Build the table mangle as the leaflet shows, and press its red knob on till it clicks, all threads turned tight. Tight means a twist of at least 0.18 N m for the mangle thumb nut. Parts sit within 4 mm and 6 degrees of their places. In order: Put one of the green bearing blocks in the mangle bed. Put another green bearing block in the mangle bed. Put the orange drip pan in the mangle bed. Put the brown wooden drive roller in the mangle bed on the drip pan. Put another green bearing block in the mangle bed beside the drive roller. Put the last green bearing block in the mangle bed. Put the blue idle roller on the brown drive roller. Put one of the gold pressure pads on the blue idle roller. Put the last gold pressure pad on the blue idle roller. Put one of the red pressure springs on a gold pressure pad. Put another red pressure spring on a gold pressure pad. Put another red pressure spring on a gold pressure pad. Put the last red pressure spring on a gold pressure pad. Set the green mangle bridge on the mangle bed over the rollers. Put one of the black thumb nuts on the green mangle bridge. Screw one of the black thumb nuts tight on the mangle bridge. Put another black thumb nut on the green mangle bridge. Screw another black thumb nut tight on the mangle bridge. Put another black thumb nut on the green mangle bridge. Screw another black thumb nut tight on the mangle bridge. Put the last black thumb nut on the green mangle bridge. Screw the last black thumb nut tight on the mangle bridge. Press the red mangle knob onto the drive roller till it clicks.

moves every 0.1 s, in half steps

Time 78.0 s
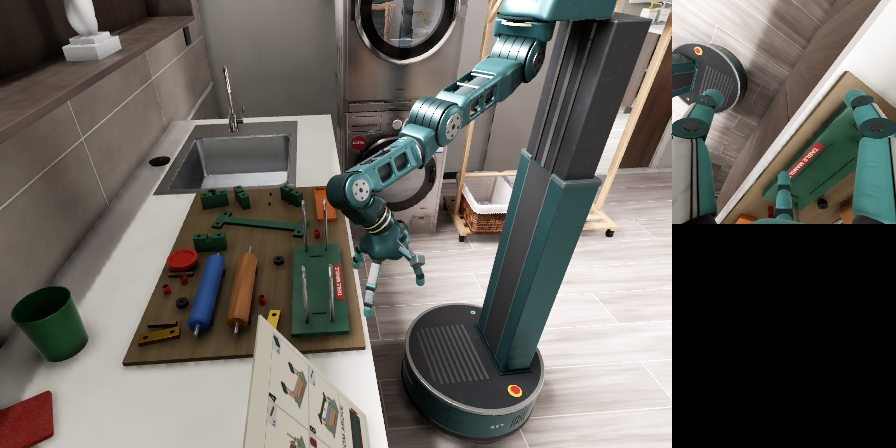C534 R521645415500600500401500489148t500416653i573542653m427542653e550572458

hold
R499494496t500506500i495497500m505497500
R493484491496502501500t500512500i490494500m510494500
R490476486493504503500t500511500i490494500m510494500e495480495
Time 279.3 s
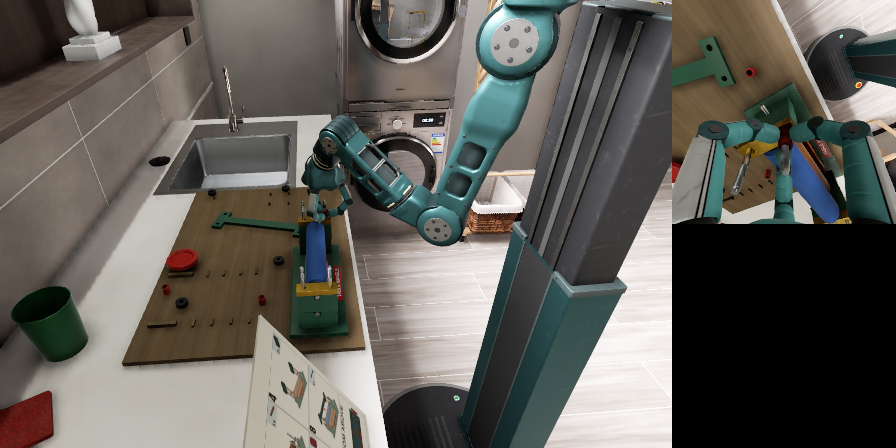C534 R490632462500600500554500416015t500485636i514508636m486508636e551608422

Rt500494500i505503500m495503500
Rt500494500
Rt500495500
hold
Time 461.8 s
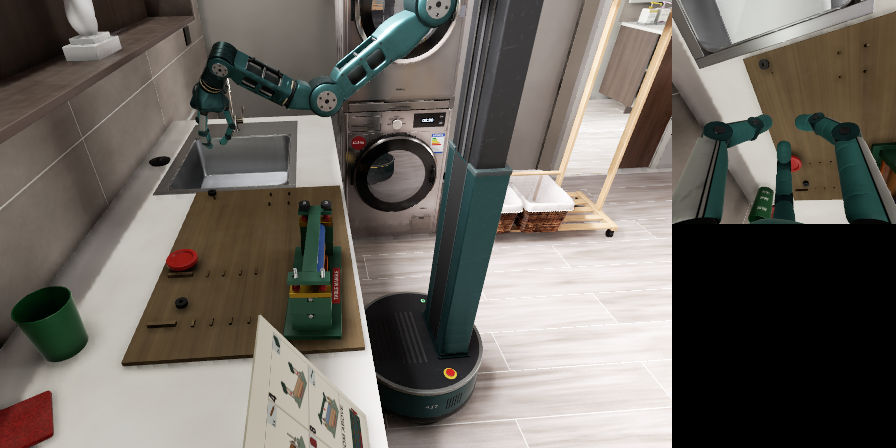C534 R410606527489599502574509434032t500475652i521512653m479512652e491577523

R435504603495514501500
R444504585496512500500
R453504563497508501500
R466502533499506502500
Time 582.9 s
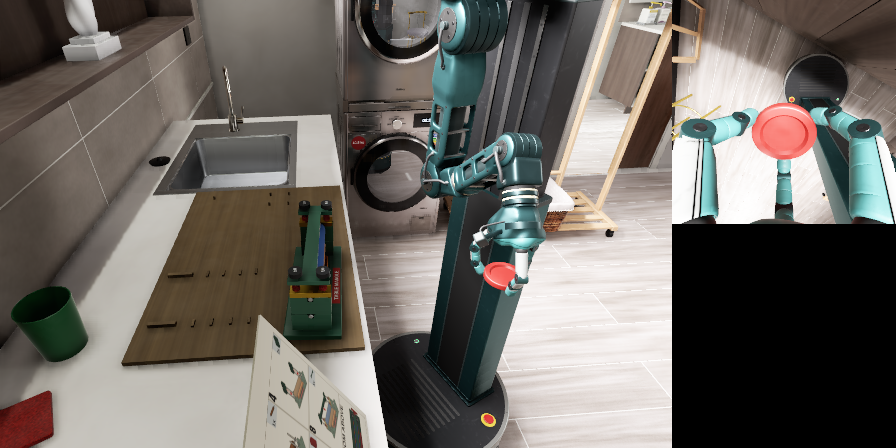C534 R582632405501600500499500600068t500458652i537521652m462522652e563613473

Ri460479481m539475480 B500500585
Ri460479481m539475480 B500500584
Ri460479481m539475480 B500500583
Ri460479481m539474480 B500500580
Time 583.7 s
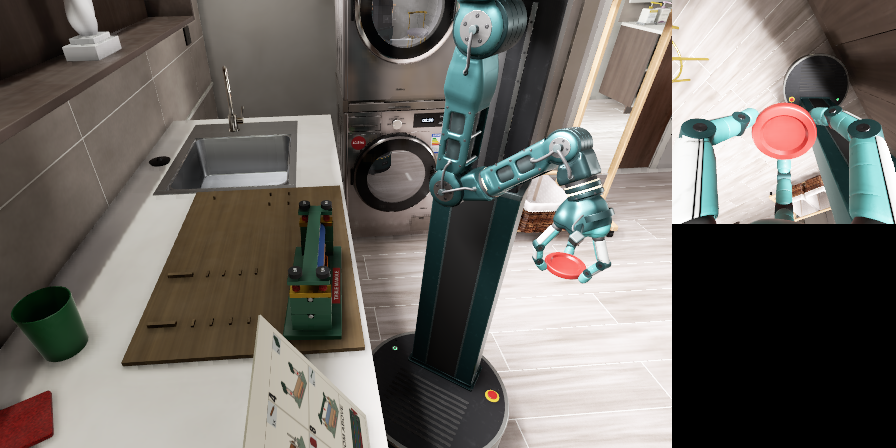C534 R615632413501600500454501589068t500458652i537521652m463522652e567613465

Ri460479481m539474480 B500500555
Ri460480480m539474479 B500500547
R498500500i460480480m539474479 B500500540
Ri460480481m539474480 B500500532
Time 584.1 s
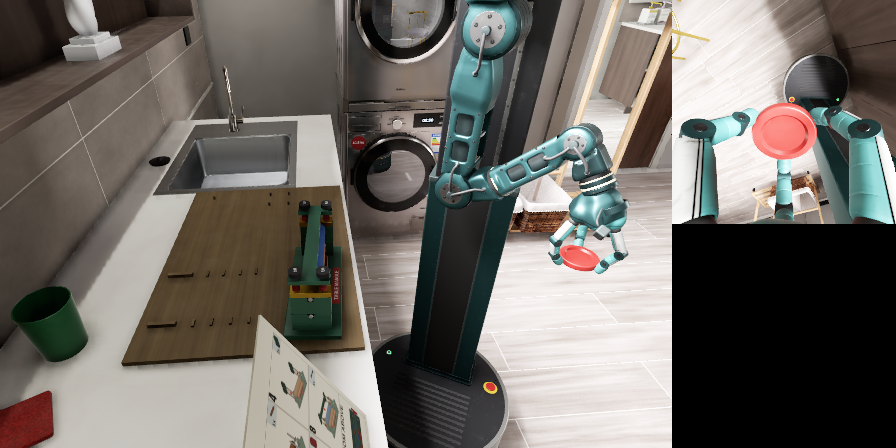C534 R624632419501600500442500581068t500458652i537521652m463522652e569613463

Ri461480481m539474480 B500500523
Ri461480481m539474480 B500500514
Ri461480481m539474479
Ri461480481m539474479
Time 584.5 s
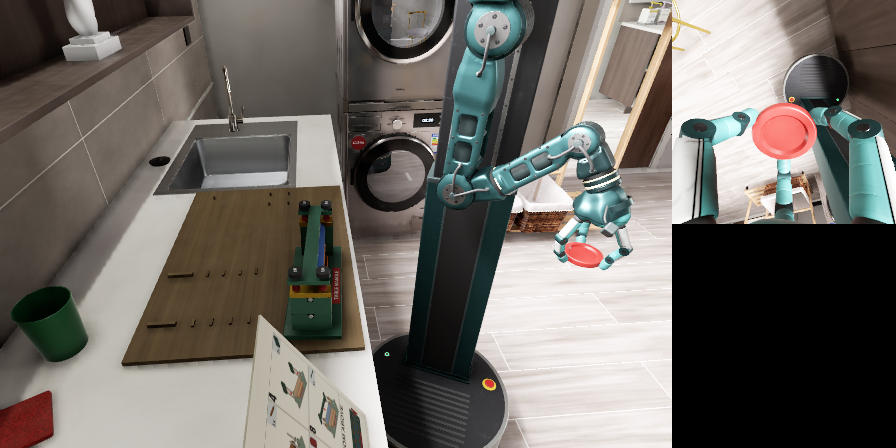C534 R627632421501600500438501578068t500458652i537521652m463522652e570613462

Ri461480481m539474479
Ri461480481m539474479
Ri461480481m539474479
Ri461480481m539474479
Ri461480481m539474479
Ri461480481m539474479
Ri461480481m539474479
Ri461480481m540474479
Ri461480481m540474479 B499500500
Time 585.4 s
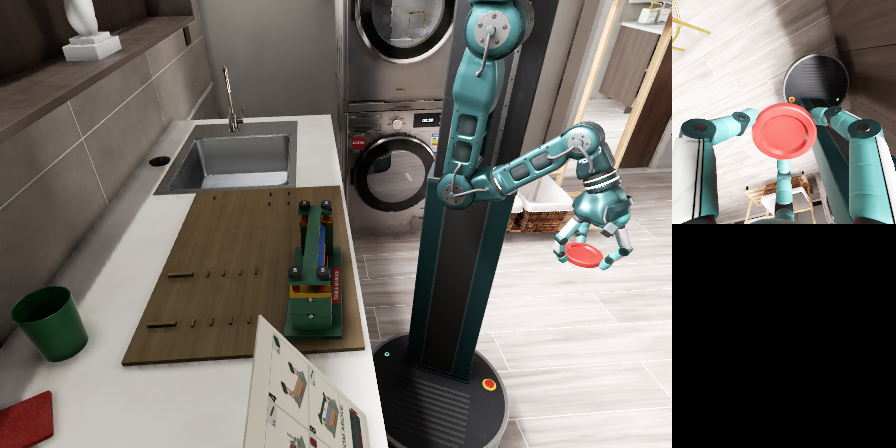C534 R627632421501600500438501578068t500458652i537521652m463522652e570613462

Ri461480481m540474479 B494500500
Ri461480481m540474479 B485500500
Ri461480481m540474479 B474500500
Ri461480481m540474479 B464500500
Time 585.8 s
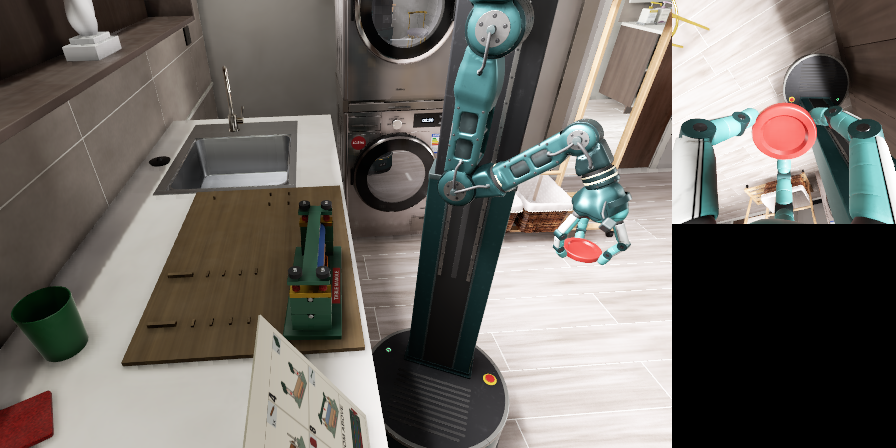C534 R629632427501600500438500578068t500458652i537521652m463522652e572613468

Ri461480481m540474479 B455500500
Ri461480481m540474479 B447500500
Ri461480481m540474479 B441500500
Ri461480481m540474479 B436500501
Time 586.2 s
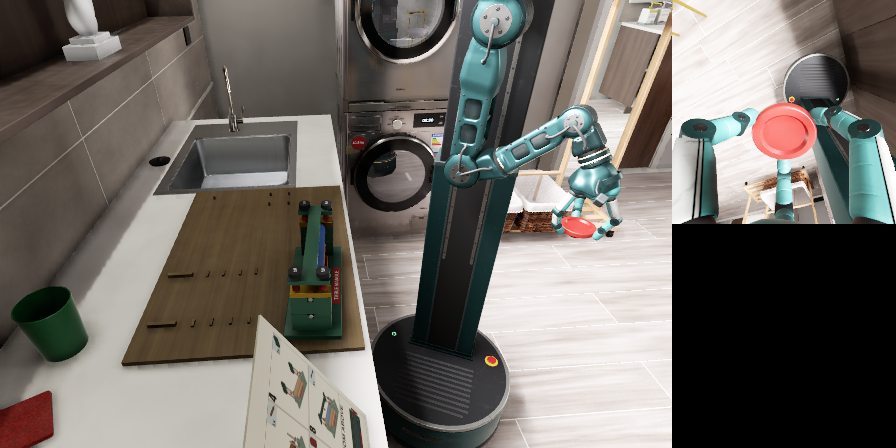C534 R638632450501600500438500578068t500458652i537521652m463522652e580613488

Ri461480481m540474479 B433500501
Ri461480481m540474479 B432500500
Ri461480481m540474479 B431500500
Ri461480482m540474479 B433500500
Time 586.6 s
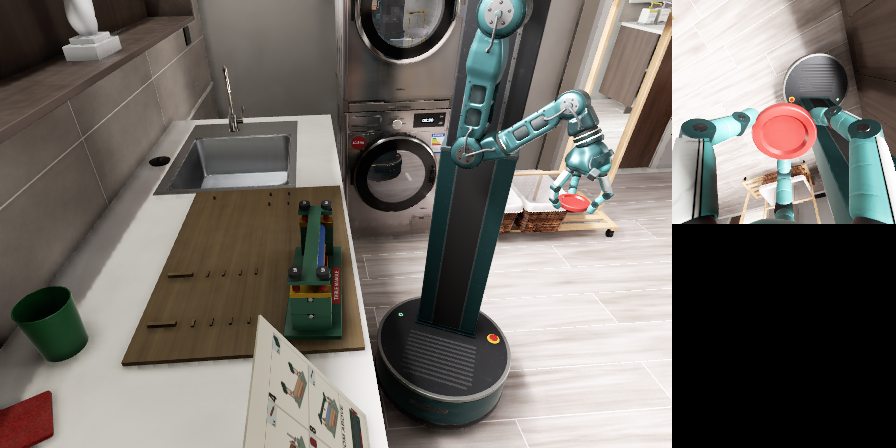C534 R649632477501600500438501578068t500458652i537521652m463522652e591613515

Ri461480482m540474479 B435500500
Ri461480482m540474479 B441500500
Ri461480482m540474479 B447500500
Ri461480481m540474478 B455500500
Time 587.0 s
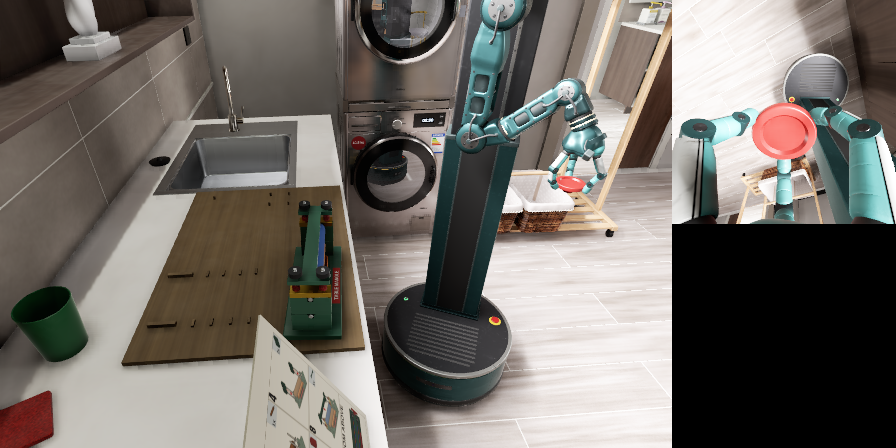C534 R658632500501600500438501578068t500458652i537521652m463522652e600613539

Ri461480481m540474478 B463500500
Ri461480482m540474479 B472500500
Ri461480482m540474479 B483500500
Ri461480482m540474479 B493500500
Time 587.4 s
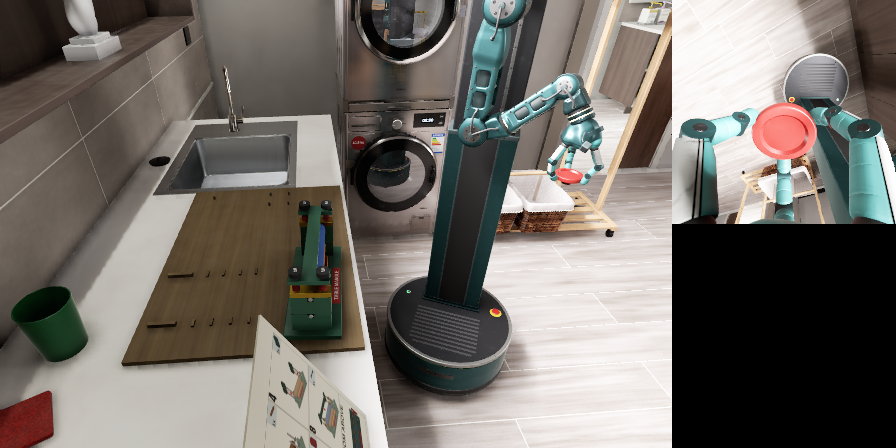C534 R662632510501600499438501578068t500458652i537521652m463522652e605613551

Ri461480482m540473479
Ri461480482m540473479
Ri461480482m540473479
Ri461480482m540473479
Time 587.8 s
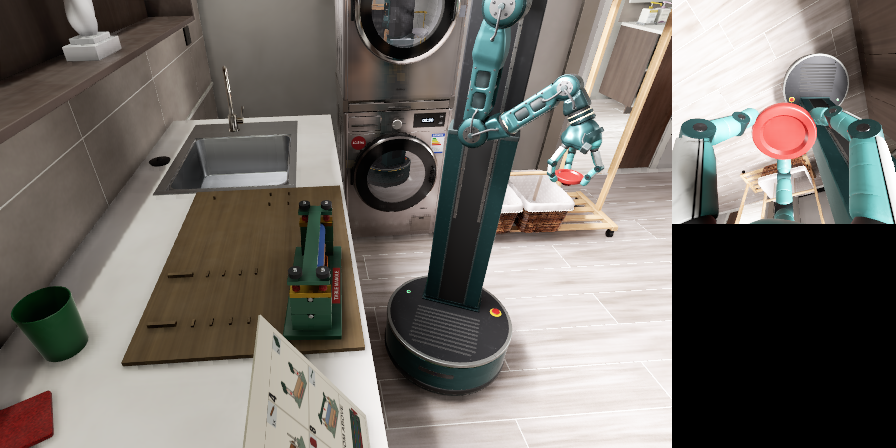C534 R661632509501600500438500578068t500458652i537521652m463522652e605613551

Ri461480482m540473479
Ri461480482m540473479
Ri461481482m540473479
Ri461481482m540473479
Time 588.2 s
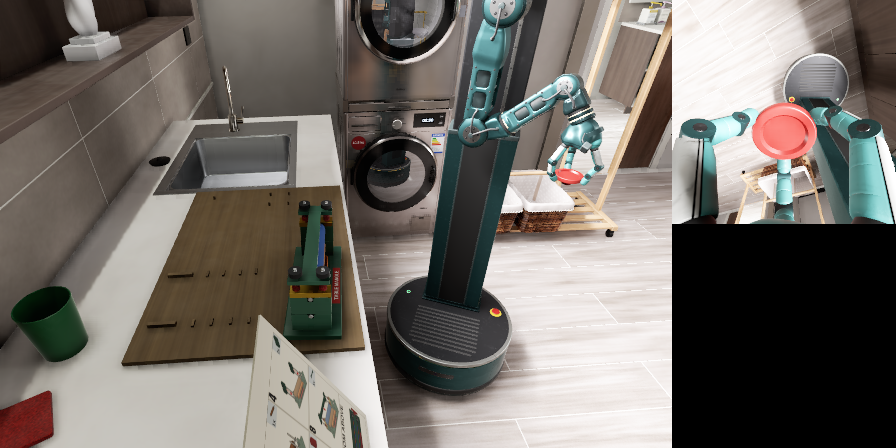C534 R662632510501600500438501578068t500458652i537521652m463522652e605613551

Ri461481482m540473479
Ri461481482m540473479
Ri461481482m540473479 B500500496
Ri461481482m540473478 B500500488
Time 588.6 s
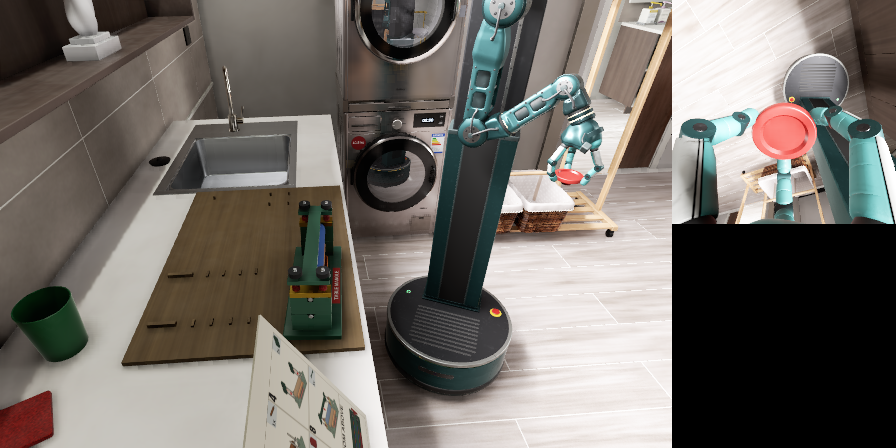C534 R661632509501600500438501579068t500458652i537521652m463522652e605613551

Ri461481482m540473478 B500500478
Ri461481482m540473478 B500500469
Ri461481482m540473478 B500500461
Ri461481482m540473478 B500500453
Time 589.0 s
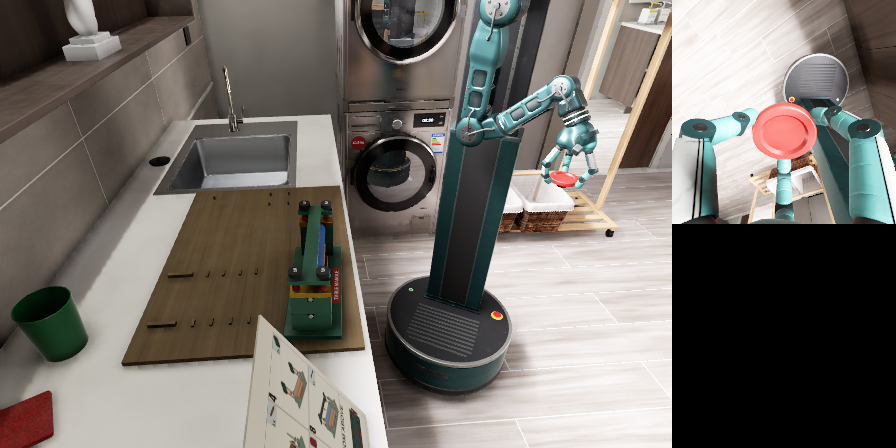C534 R656632505501600500446501584068t500458652i537521652m463522652e603613552

Ri461481482m540473478 B500500446
R498500500i461481482m540473478 B500500439
Ri461481482m540473478 B500500434
Ri461481482m540473478 B500500429
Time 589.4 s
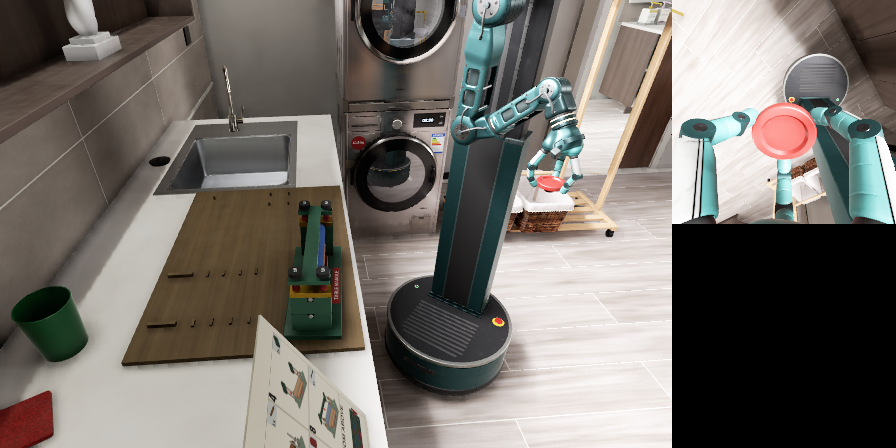C534 R643632499501600500463501593068t500458652i537521652m463522652e601613555

Ri461481482m540473478 B500500425
Ri461481482m540473478 B500500421
Ri461481482m540473478 B500500418
Ri461481482m540473478 B500500416
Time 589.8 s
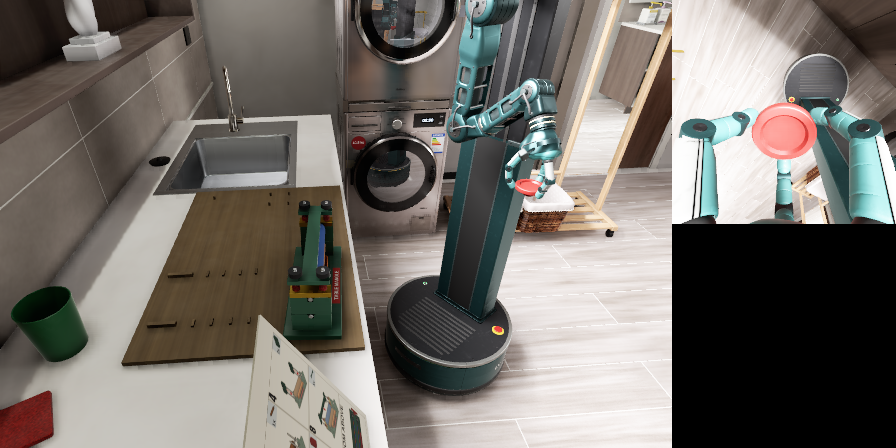C534 R627632495501600500486500599068t500458652i537521652m463522652e599613559

Ri461481482m540473478 B500500416
Ri461481482m540473478 B500500416
Ri462481482m540473478 B500500418
Ri462481482m540473478 B500500420
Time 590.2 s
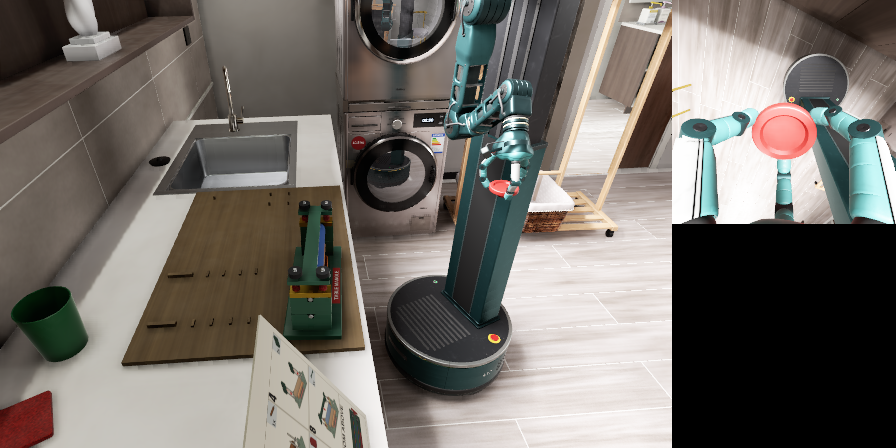C534 R609632494501600499510500599068t500458652i537521652m463522652e597613563

Ri462481482m540473478 B500500424
Ri462481482m540473478 B500500427
Ri462481482m540473478 B500500433
Ri462481482m540473478 B500500439
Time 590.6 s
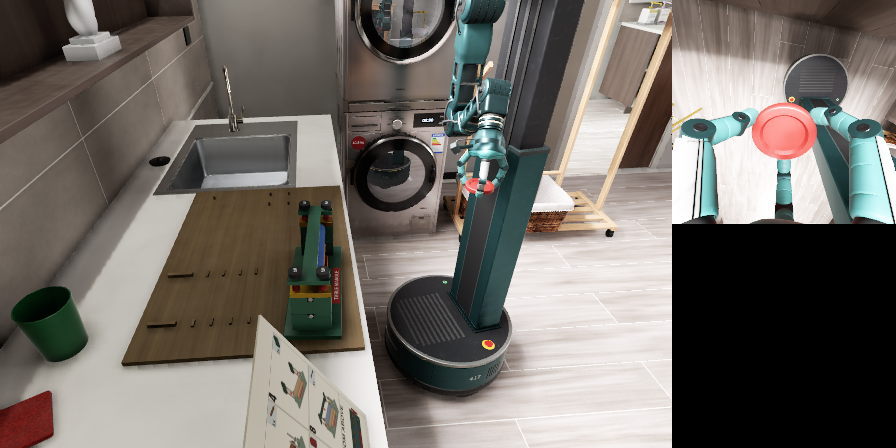C534 R594632498500600499531501595068t500458652i537521652m463522652e597613568

Ri462481482m540473478 B500500446
Ri462481482m540473478 B500500453
Ri462481482m540473478 B500500461
Ri462481482m540473478 B500500469
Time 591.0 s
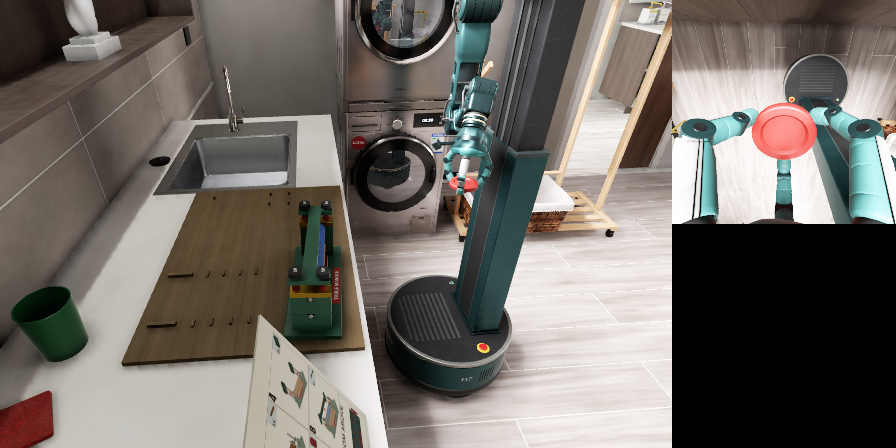C534 R585632501500600499543501590068t500458652i537521652m463522652e597613571

Ri462481482m540473478 B500500477
R501498498i462481482m540473478 B500500486
Ri462481482m540473478
Ri462481482m540473478
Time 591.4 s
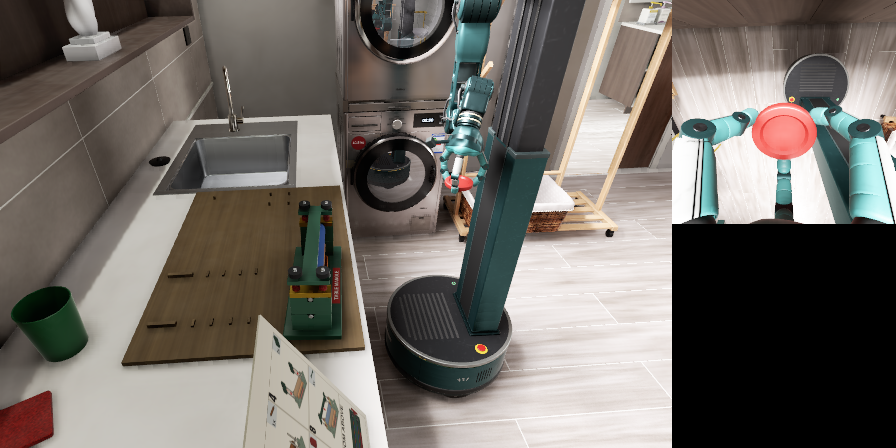C534 R582632502500600499547501589068t500458652i537521652m463522652e597613571

Ri462481482m540473478
Ri462481482m540473478
Ri462481482m540473478
Ri462481482m540473478
Ri462481482m540473478
Ri462481482m540473478
Ri462481482m540473478
Ri462481482m540473478
R499496497i462481482m540473478
R494488485498504499500i462481482m540473478
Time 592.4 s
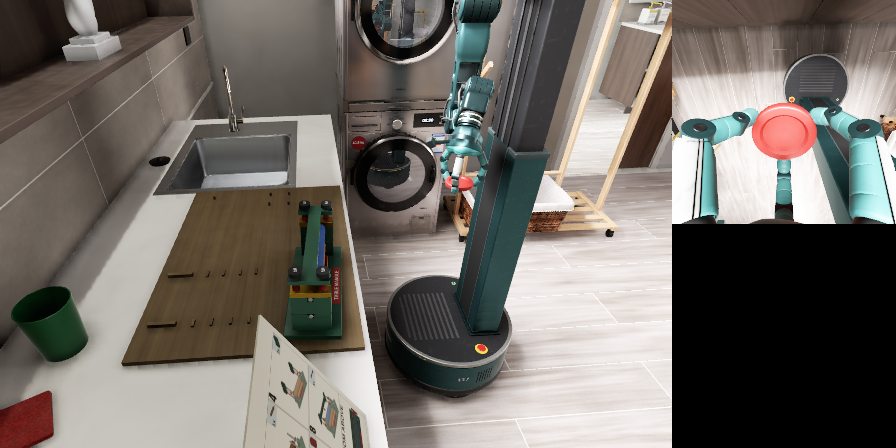C534 R582631502500600499546501589068t500458652i537521652m463522652e597613571

R490480472498512495500i462481482m540473478
R493480455499524481500i462481482m540473478
R493486442499536468500i462481482m540473478
R490494435499546456500i462481482m540473478
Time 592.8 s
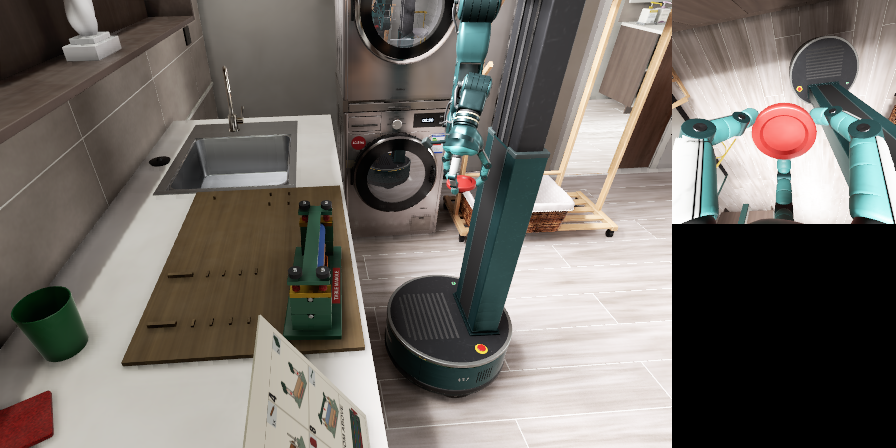C534 R581628493513599497560494580068t500458652i537521652m463522652e595613558

R487498436501552448500i462482482m540473478
R480498441502556442500i462482482m540473478
R472496443500560441500i462482483m540473478
R463492448502560442500i462482483m540473478
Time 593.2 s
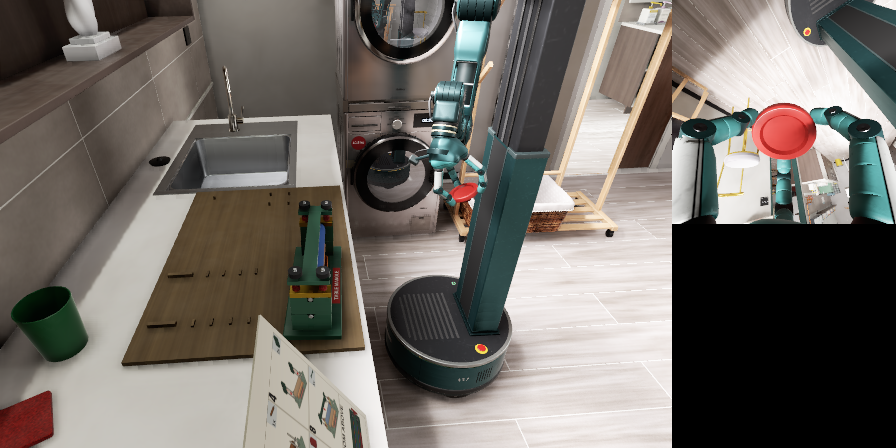C534 R578627480549586485579464550068t500458652i537521652m463522652e587610545

R456488451505560441500i462482483m540473478
R447484455505560441500i462482483m540473478
R436482458505562441500i462482483m540473478
R425480466507562442500i462482483m540472478
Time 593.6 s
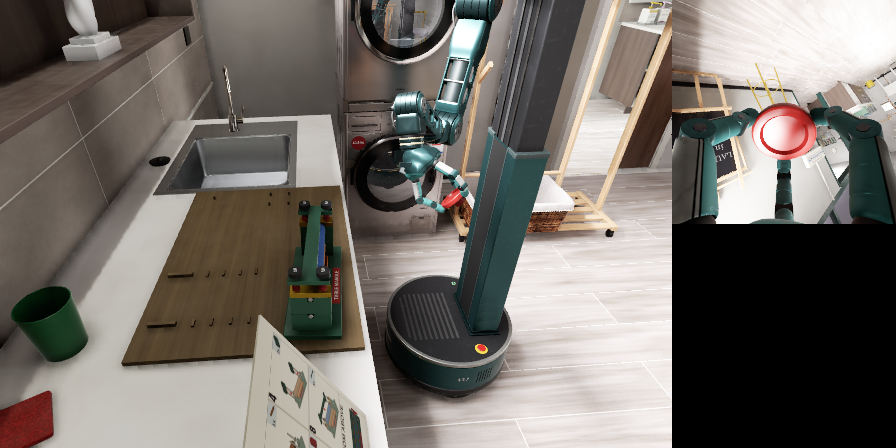C534 R568623469570560461569429514068t500458652i537521652m463522652e576607540

R417478473507560442500i462482483m540472478
R409478480507560442500i462482483m540473478
R400478487508558440500i462482483m540473478
R393478496509558439500i462482483m540472478
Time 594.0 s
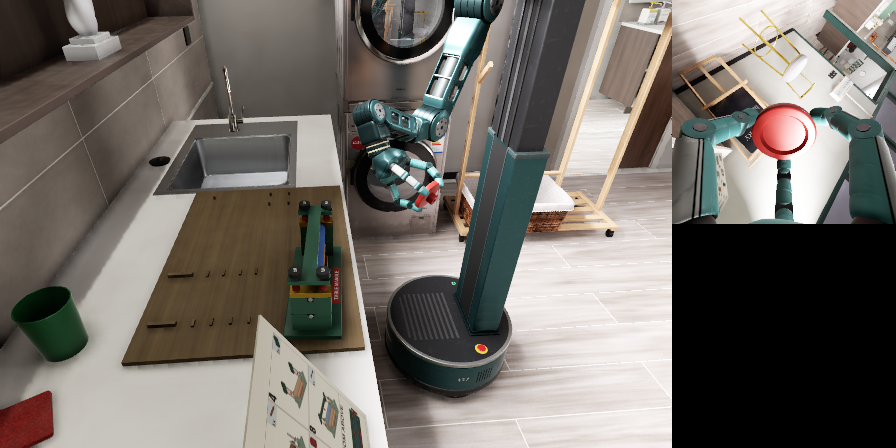C534 R548618464567532432531406487068t500458652i537521652m463522652e564602540

R387478502509558439500i462482483m540472478
R381480513507556438500i462482483m540472478
R377484521507556438500i462482483m540472478
R373486533507554438500i462482483m540472478
